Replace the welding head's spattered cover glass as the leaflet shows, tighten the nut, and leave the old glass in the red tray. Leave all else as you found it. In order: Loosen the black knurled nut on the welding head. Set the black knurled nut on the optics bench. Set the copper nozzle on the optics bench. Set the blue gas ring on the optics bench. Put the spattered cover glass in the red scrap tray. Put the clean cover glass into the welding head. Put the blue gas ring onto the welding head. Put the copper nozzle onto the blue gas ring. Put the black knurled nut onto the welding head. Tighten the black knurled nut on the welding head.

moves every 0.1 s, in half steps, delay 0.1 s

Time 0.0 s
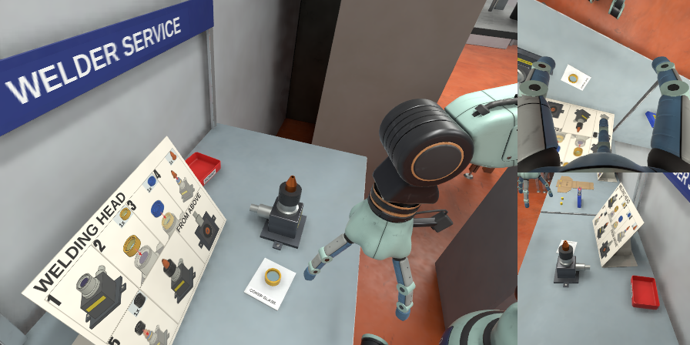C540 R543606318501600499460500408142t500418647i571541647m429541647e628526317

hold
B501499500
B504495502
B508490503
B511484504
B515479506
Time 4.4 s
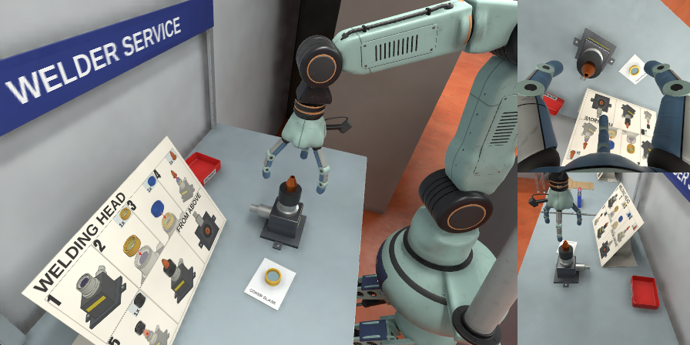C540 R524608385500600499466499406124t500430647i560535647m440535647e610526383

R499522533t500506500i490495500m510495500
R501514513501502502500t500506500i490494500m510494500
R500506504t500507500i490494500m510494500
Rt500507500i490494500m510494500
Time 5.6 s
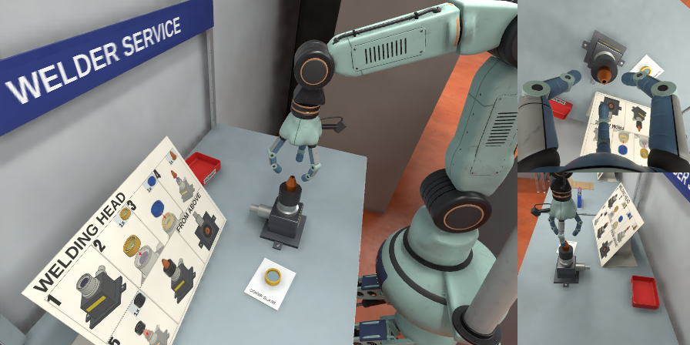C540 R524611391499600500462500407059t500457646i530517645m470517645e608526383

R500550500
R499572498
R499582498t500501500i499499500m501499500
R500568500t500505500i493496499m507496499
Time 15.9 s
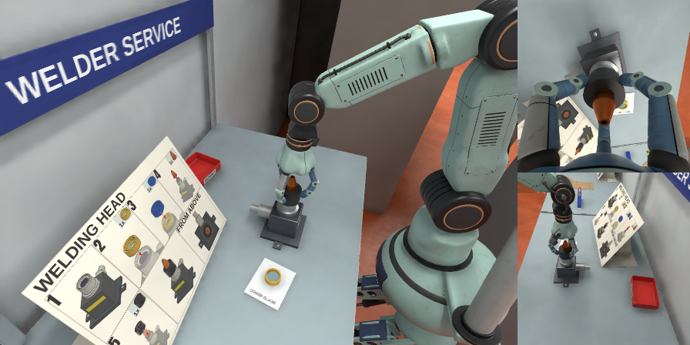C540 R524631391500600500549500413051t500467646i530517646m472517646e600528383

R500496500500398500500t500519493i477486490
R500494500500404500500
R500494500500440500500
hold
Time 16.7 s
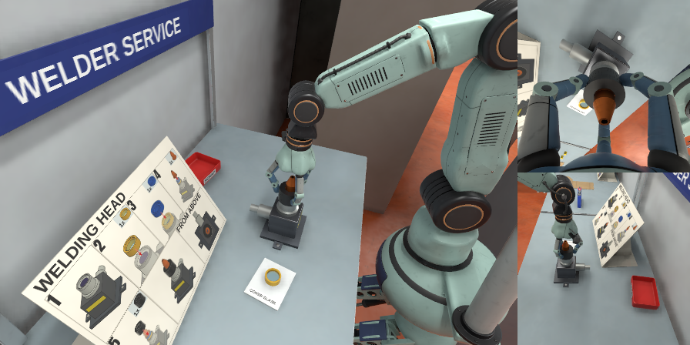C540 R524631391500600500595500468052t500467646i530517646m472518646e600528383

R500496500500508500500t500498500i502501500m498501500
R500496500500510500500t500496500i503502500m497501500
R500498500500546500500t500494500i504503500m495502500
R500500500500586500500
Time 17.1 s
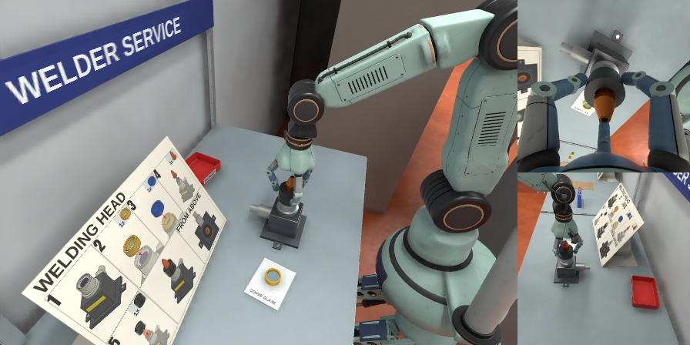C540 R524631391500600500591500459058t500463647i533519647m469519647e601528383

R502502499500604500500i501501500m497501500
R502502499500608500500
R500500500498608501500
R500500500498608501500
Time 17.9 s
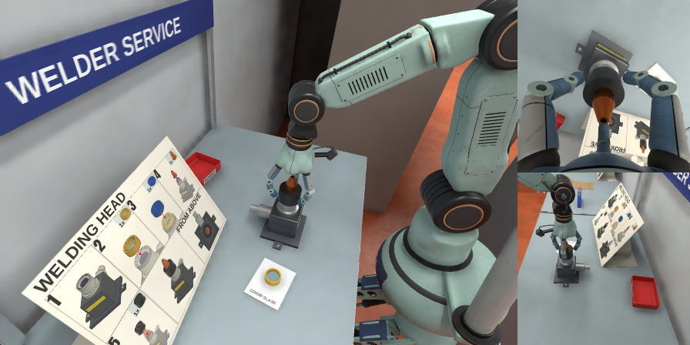C540 R524631391500600500456500410065t500460647i535520647m465520647e601528383

R500500500498608501500
R500500500498608501500
R500500500500608500500
R500500500500606500500
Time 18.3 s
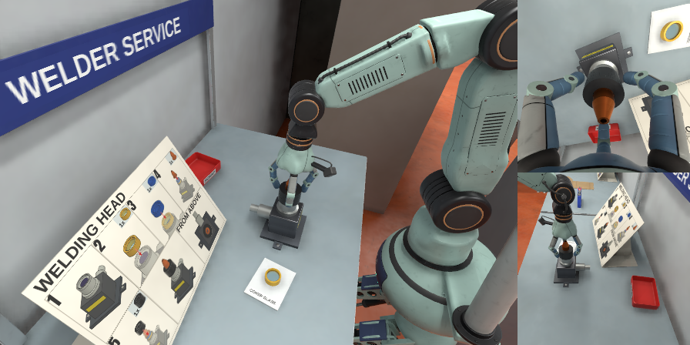C540 R524631391500600500404500472065t500460647i535520647m465520647e601528383

R500500500500608500500
R500500500501608502500
R500500500499608503500
R500500500498610501500
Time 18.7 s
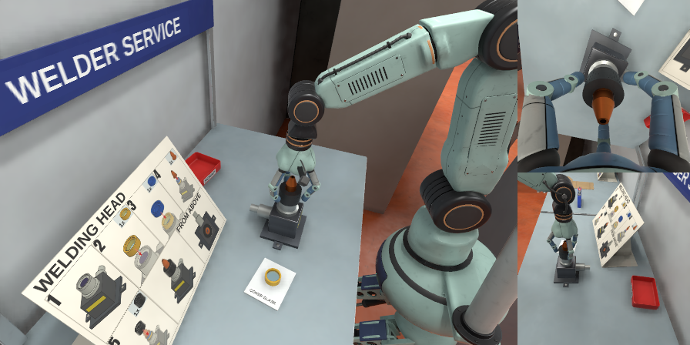C540 R524631391500600501414500551065t500460647i535520647m465520647e600528383

R500502500498608501500
R500502500500606500500
R500500500500606500500
R500500500500608500500
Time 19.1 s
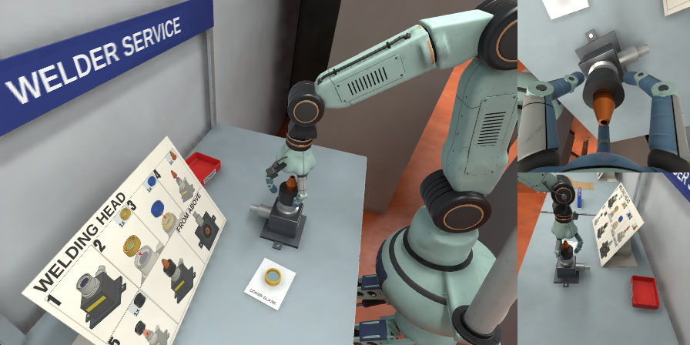C540 R524631391500600500479500598065t500460647i535520647m465520647e600528383

R500500500501608502500
R500500500501608502500
R500500500498606501500
R500500500498608501500
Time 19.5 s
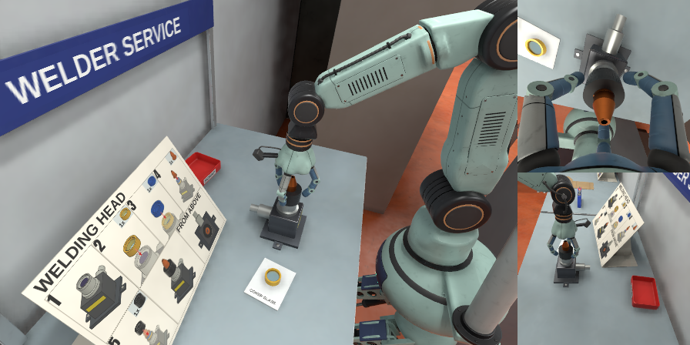C540 R524631391500600500557500582065t500460647i535520647m465520647e600528383

R500500500500608500500
R500500500500600500500t500505500i495497500m504497500
R500500500501568502500
R500500500501534502500t500505500i495497500m505497500
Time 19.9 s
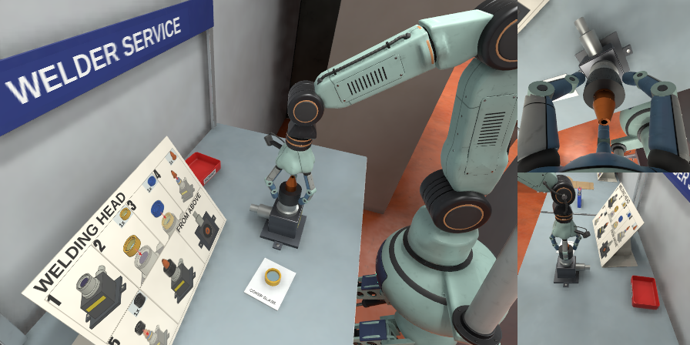C540 R524631391500600500598500520060t500462647i533519647m467519647e600528383

R500500500500510500500t500505500i495497500m505498500
Rt500501500i498499500m501499500
Rt500509497i488494496m511493496
R500500500500492500500t500517494i478488491m521487491
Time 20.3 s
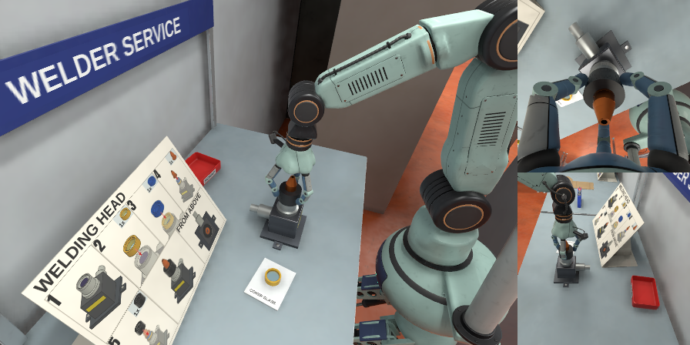C540 R524631391500600500599500512055t500465647i531517647m469518647e600528383

R500500500500456500500t500521492i473485487m527484487
R500500500500418500500m526486488
R500498500500402500500i475485488
R500498500502398499500m527486488
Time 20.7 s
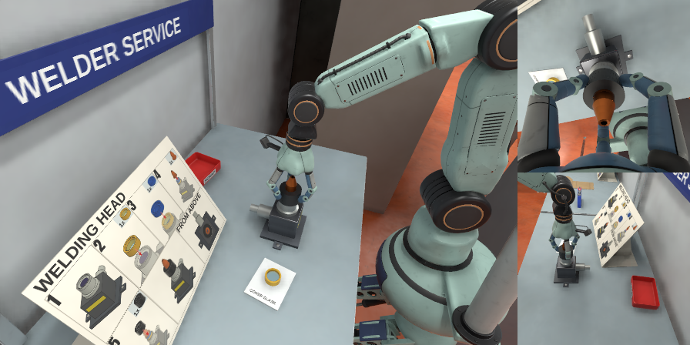C540 R524631391500600500586500551051t500467646i529517646m470516646e600528383

R500498500502396499500
R500498500500398500500
R500498500500398500500
R500498500502398499500
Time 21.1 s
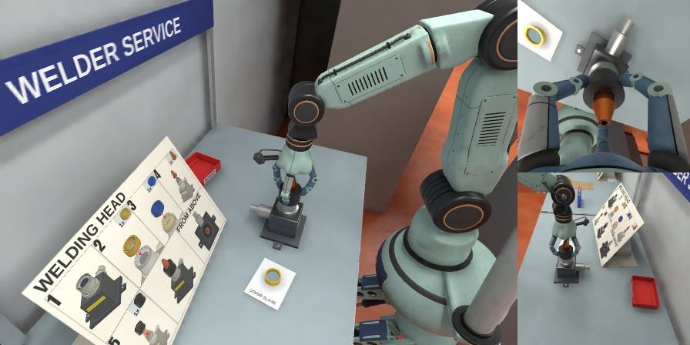C540 R524631391500600500525500597051t500467646i529517646m470516646e600528383

R500498500502398499500
R501498502500398500500
R501498502500396500500m528487488
R498498501502396499500
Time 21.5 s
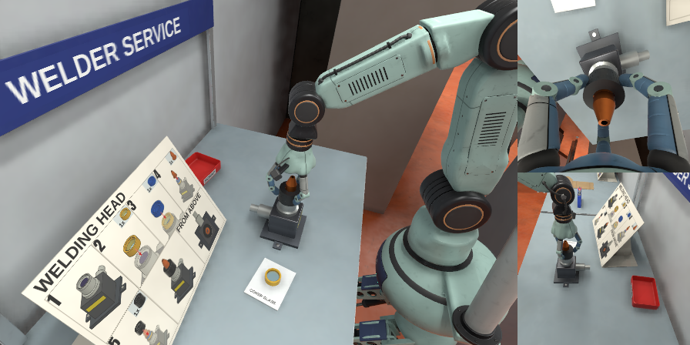C540 R524631391500600500450500586051t500467646i529516646m470516646e601528383

R498498501502398499500
R498498501502398499500
R498498501502396499500
R498498501500396500500
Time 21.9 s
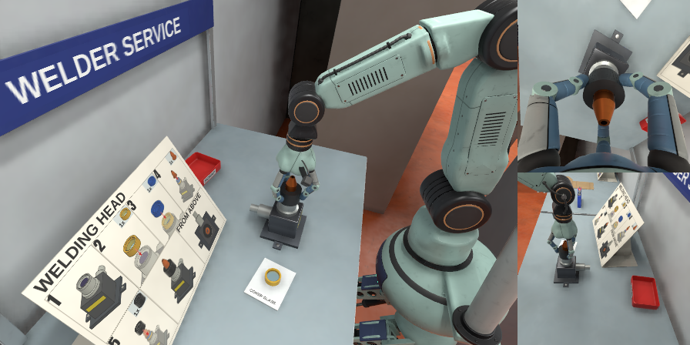C540 R524631391500600500403500525051t500467646i529516646m470517646e600528383

R498498501500398500500
R498498501500398500500
R497498499502398499500
R497498499503396501500
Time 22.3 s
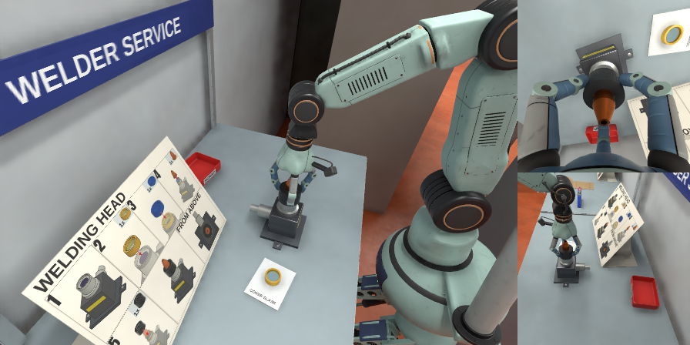C540 R524631391500600500413500451051t500467646i530516646m471517646e600528383

R497498499500396500500
R497498499500398500500i473487489m526488489
R497498499500398500500
R499498498500398500500
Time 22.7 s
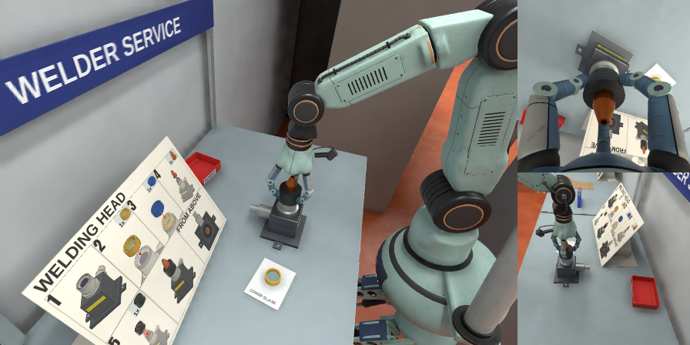C540 R524631391500600500473500404051t500467646i530516646m471517646e600528383

R499500498500396500500
R499498498501396502500
R499498498501398502500
R499496498502398499500
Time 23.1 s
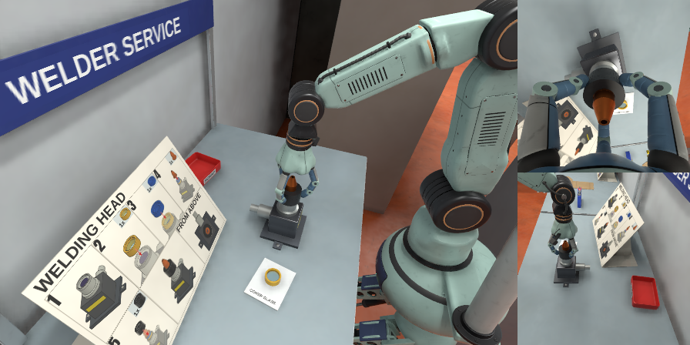C540 R524631391500600500549500413051t500467646i530516646m471517646e601528383

R499496498502398499500
R499494498500404500500
R500494500500440500500t500518493i474487488m525487489
hold
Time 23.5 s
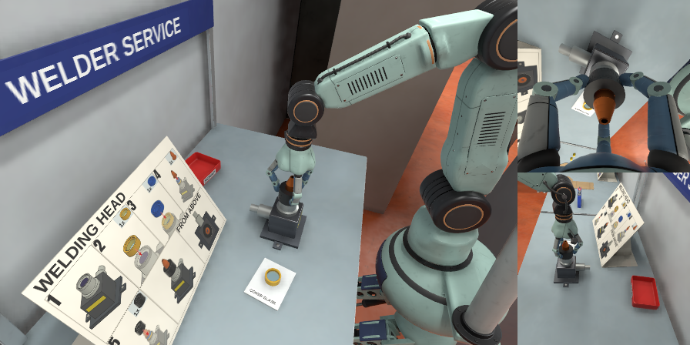C540 R524631391500600500594500467051t500467646i530517647m471517646e600528383

hold
hold
R500496500498506501500t500509498i486493496m513493496
R500496500498510501500t500501500i500500501m501500500
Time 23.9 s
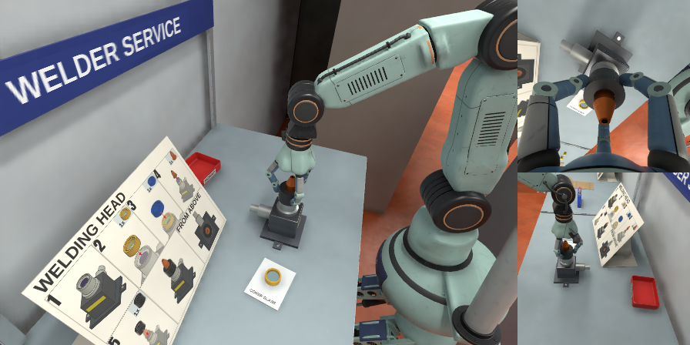C540 R524631391500600500595500470051t500467646i530517647m471517646e600528383

R502494499500508500500t500498500i502501500m498501500
R502496499500510500500t500496500i503502500m497502500
R500500500500546500500t500495500i504503499m495502500
R500502500500588500500t500495500
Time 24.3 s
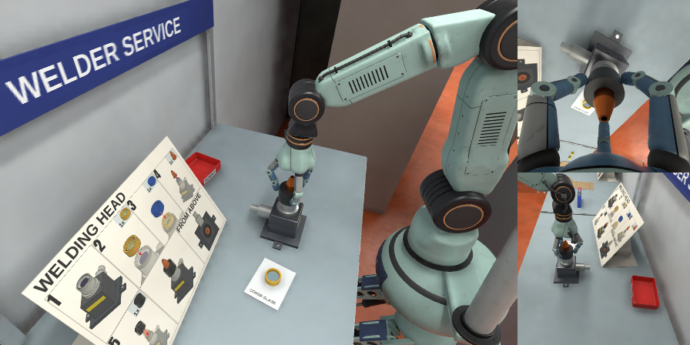C540 R524630391500600500591500459058t500463646i533518647m468519647e601527383

R500502500500604500500t500497500m498501500
R500500500500606500500i500501500
R500500500500608500500
R500500500500608500500
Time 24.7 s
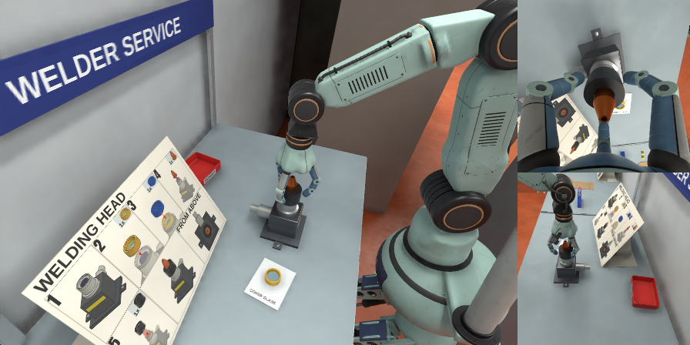C540 R524630391500600500535500406065t500460646i535521647m465520647e601528383

R500500500500606500500
R500500500499608503500
R500502500499608503500
R500502500500608500500
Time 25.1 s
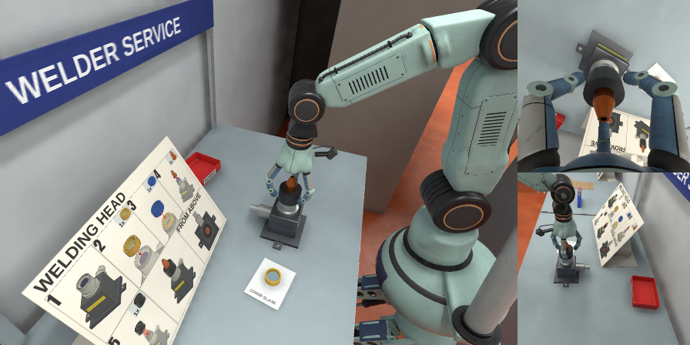C540 R524631391499600500455500411065t500460646i535521647m465520647e601527383

R500500500500608500500
R500500500498608501500
R500500500498608501500
R500500500498606501500
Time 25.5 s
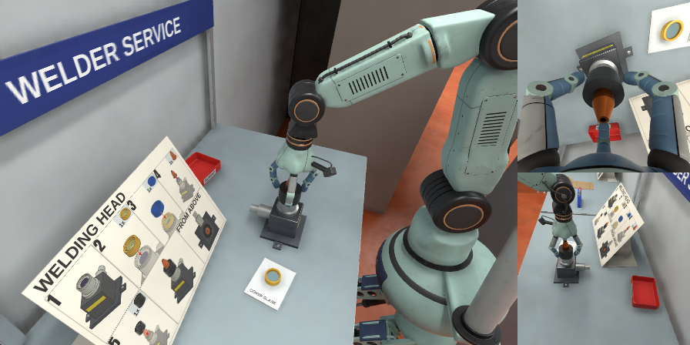C540 R524631391500600500402500482065t500460646i535521647m465520647e601528383

R500500500500606500500
R500500500500608500500
R500500500498608501500
R500500500498608501500
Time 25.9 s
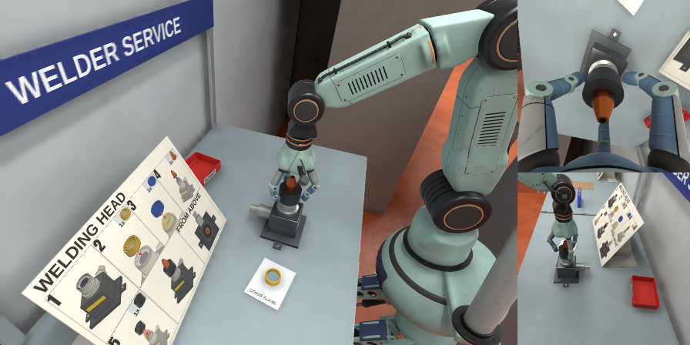C540 R524631391500600500414500551065t500460646i535521647m465520647e600528383

R500500500500608500500
R500502500501608502500
R500502500501606502500
R502500499498606501500
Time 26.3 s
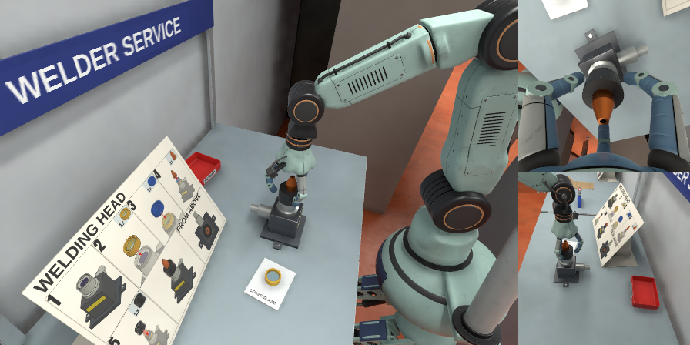C540 R524631391500600500479500598065t500460646i535521647m465520647e601528383

R500500500498608501500
R500500500500608500500
R500500500500608500500
R500500500501608502500
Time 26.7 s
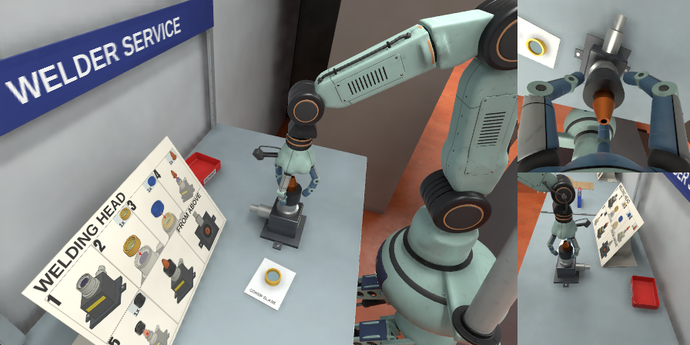C540 R524631391500600500557500582065t500460646i535521647m465520647e600528383

R500500500501608502500
R500500500498602501500t500505500i495497500m504497500
R500500500498568501500i491495500
R500500500500532500500t500505500i496497500m505497500
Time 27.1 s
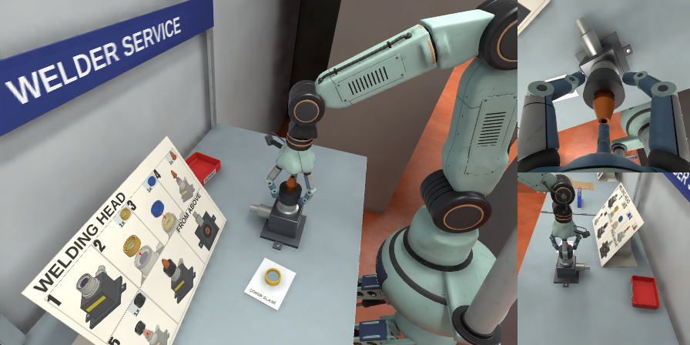C540 R524631391500600500598500520060t500462646i533519647m467519647e601528383

Rt500505500m505497500
R499500498500502500500t500505500m500499500
Rt500507498i488494497m510494497
R500500500500492500500t500514495i477488491m520488492
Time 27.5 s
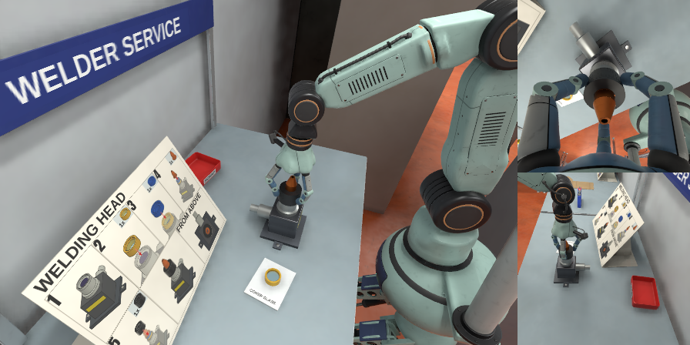C540 R524631391500600500599500512054t500466647i531517647m469518647e601528383

R500500500500456500500t500520492i471484486m527484487
R500500500502418499500t500519493i473485487m526486488
R500500500502402499500t500518494i475486489m526487489
R500500500500398500500t500517494
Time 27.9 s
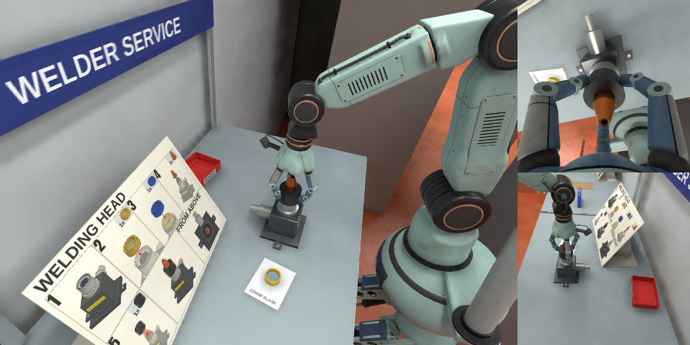C540 R524631391500600500586500551051t500468646i529517646m470516646e600528383

R500498500500398500500m525488490
R500498500502398499500
R500500500502396499500
R501500502502396499500i476486489
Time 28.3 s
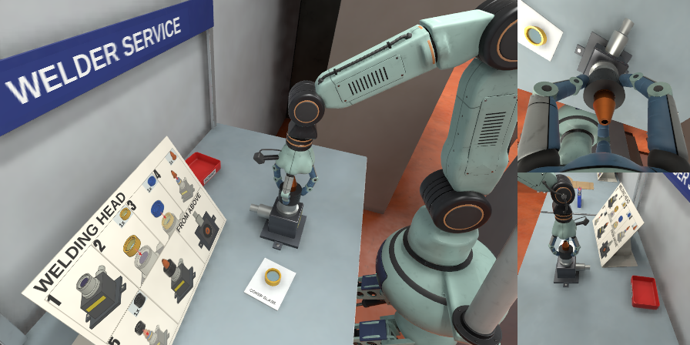C540 R524631391500600500525500597051t500468646i529517646m470517646e601528383

R501498502500398500500m526489489
R498500501500398500500
R498500501502398499500
R498498501502398499500
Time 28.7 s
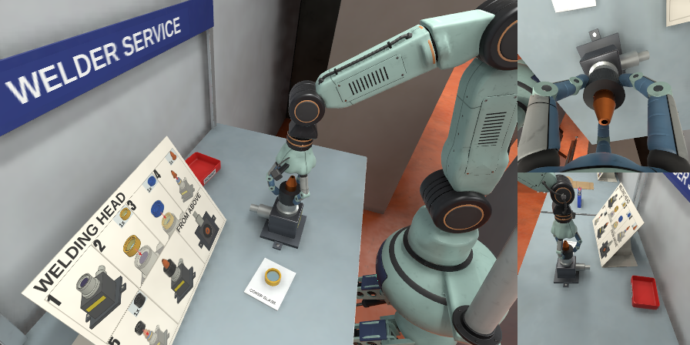C540 R524631391500600500449500586051t500467646i529516646m470517646e601528383

R498500501502398499500
R498500501502398499500
R498498501500398500500
R498498501500398500500
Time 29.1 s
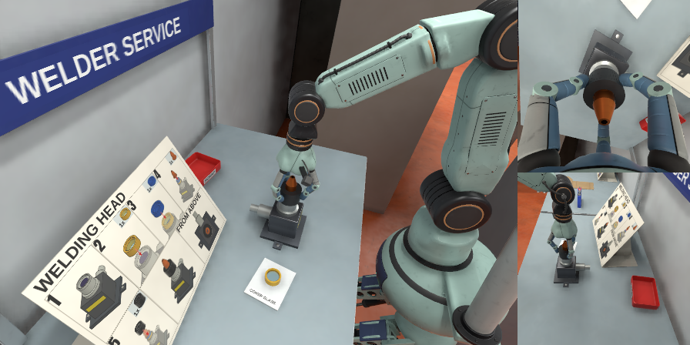C540 R524631391500600500403500525051t500467646i529516646m470517646e601528383

R498500501502398499500
R497500499502396499500
R497498499500398500500
R497498499500398500500
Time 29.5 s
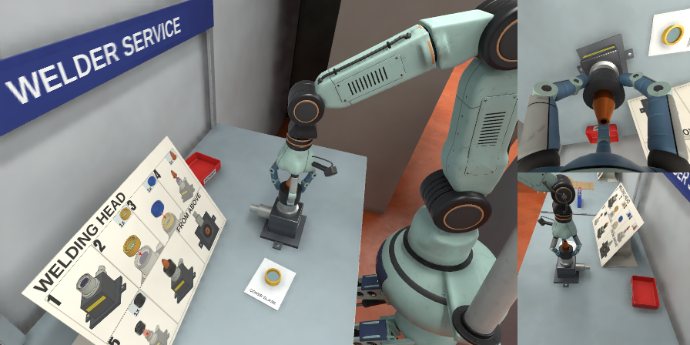C540 R524631391501600500414501450051t500467646i529516646m470517646e600528383

R497500499501398502500i474487489m526489489
R497500499501396502500
R497498499500398500500
R497498499500396500500
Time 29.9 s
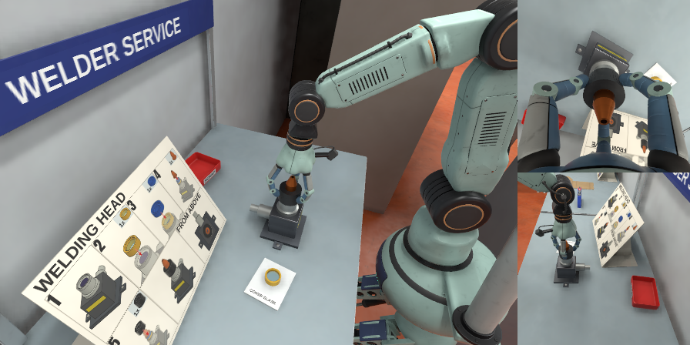C540 R524631391500600500474500404051t500467646i530516646m471517646e601528383

R499500498500398500500
R499498498500398500500
R499498498500396500500
R499496498500396500500
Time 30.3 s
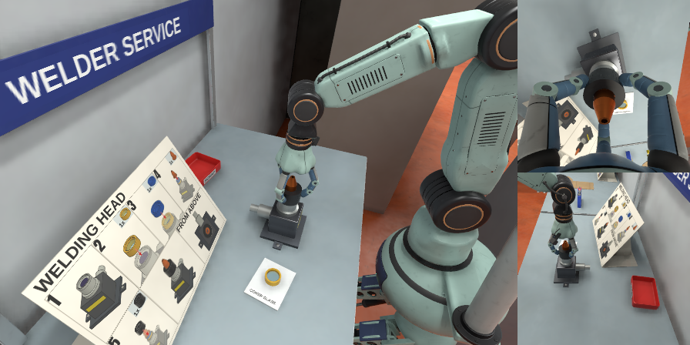C540 R524631391500600500549500413051t500467646i530516646m471517646e600528383

R499496498500396500500
R499496498500406500500
R500494500501442502500i474488489m526490489
hold
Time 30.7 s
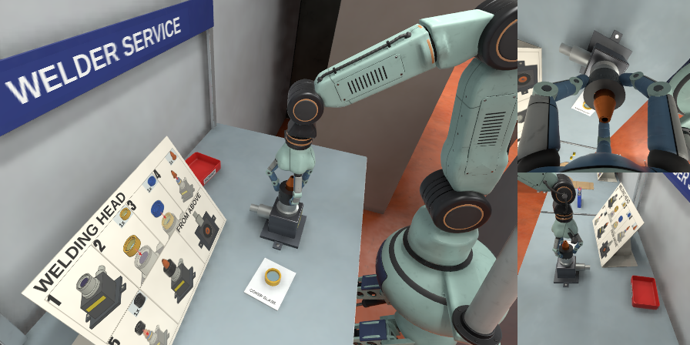C540 R524630391500600500594500467051t500468646i530516646m471518646e600528383

R502500499500498500500
hold
hold
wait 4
R501484502i474489489m525489490
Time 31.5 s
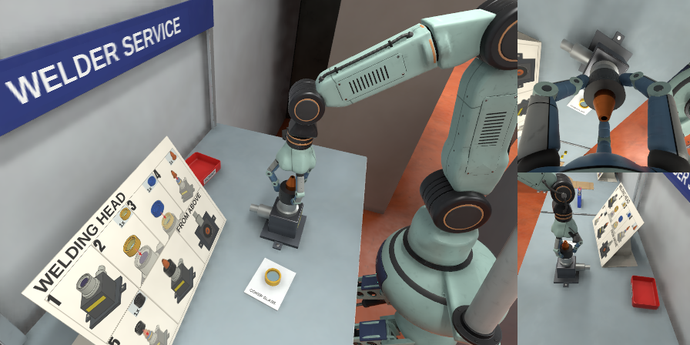C540 R524630391500600500595500470051t500468646i530516646m471518646e601527383

R501464502
R500446500
R498430501
R500412504500504500500
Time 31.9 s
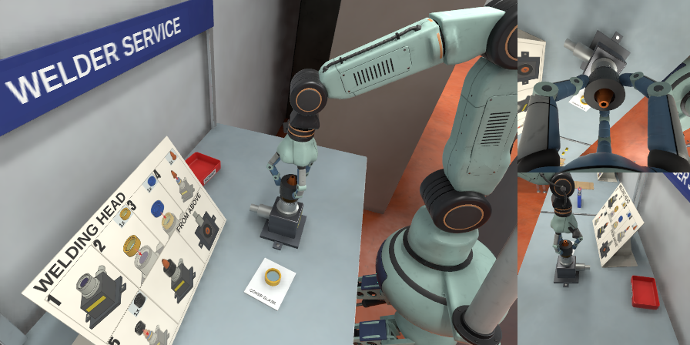C540 R524623391500600500595500470051t500468646i530516646m471519646e604527383

R501406513500512500500
R500434544500524500500i473490489m524487490
R501476573499532498500
R500510592499534498500
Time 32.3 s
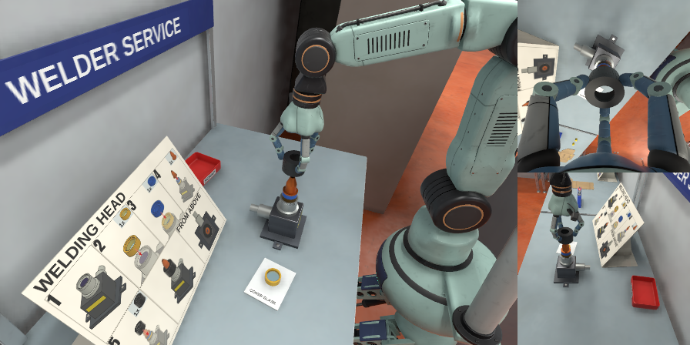C540 R524606396499600500592501461051t500468646i530517646m471519646e609526382

R503534600502534499500
R503554593502532499500
R503570584502528499500
R501584569502524499500
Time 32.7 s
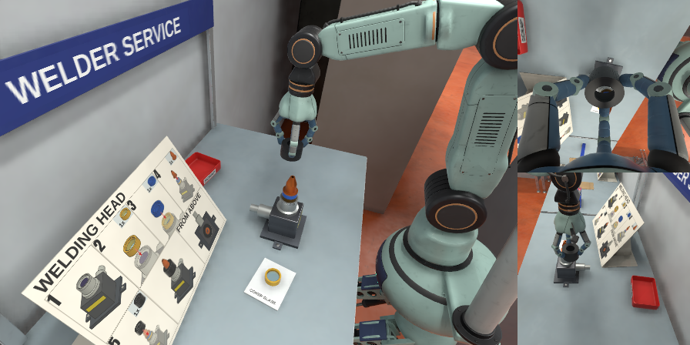C540 R524612416500600499579500439051t500468646i529517646m471518646e602527384

R500596556503524501500
R501604541503522501500
R501606530501518502500
R501610518501514502500
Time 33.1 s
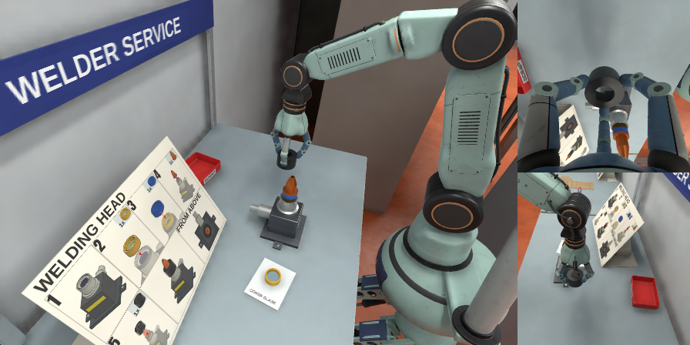C540 R524632429500600500567499426051t500468646i529517646m470518646e592531390

R502606511503512501500
R500584504503510501500
R501560502500506500500
R502532499
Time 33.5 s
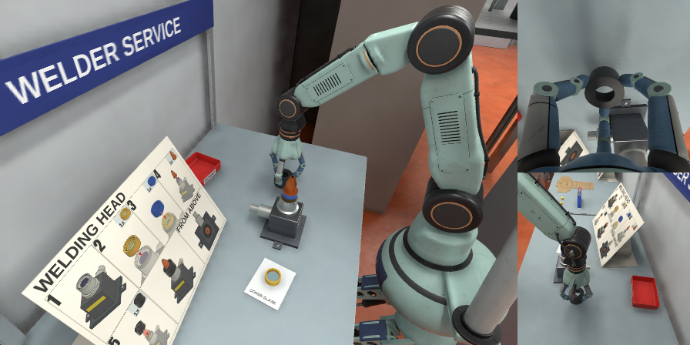C540 R524653432500600500559500419051t500468646i529517646m470518646e582536396

hold
R499500498501500502500
hold
R500500500
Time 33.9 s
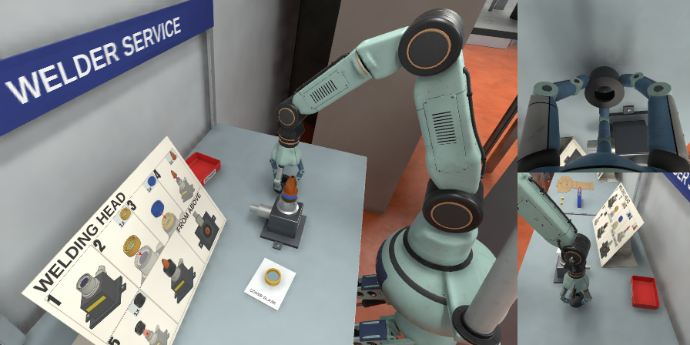C540 R524658432500600500558500419051t500468646i529517646m470518646e579537398

hold
R500506500
R500514500t500512496i480492493m519491493
Rt500504499i493497498m507497498
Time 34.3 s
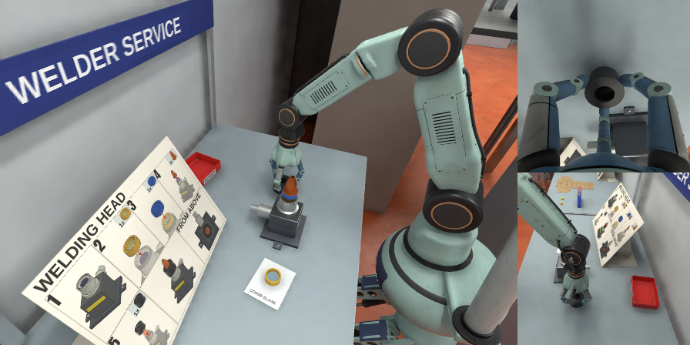C540 R524659432500600500558500419051t500468646i529517646m470518646e579537398

Rt500499500i501500500m499500500
Rt500497500i503502500m498501500
Rt500495500i504503500m496502500
R500502500t500493500i505503500m495503500
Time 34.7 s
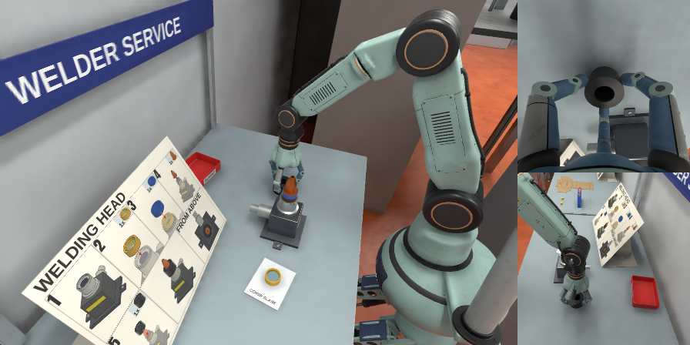C540 R524659432500600500558500419057t500465646i532519647m468519647e579537398

Rm497501500
Ri502501500
hold
hold
R500476500
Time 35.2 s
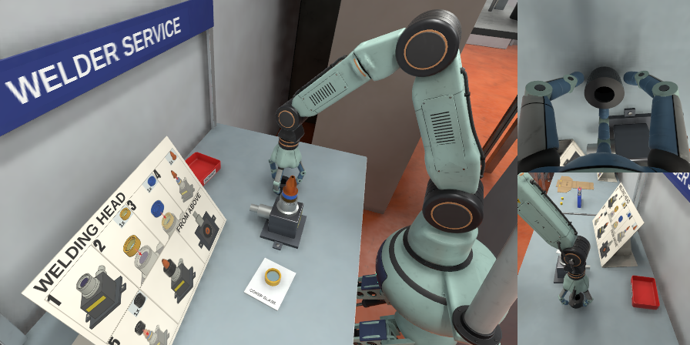C540 R524660432500600500558500419066t500459646i535521647m465521647e579537398

R500448500t500505500i495497500m505497500
R501422497t500511500i490494500m510494500
R500406496t500508500i493496500m507496500
R501396490t500505499i492495498m508495498
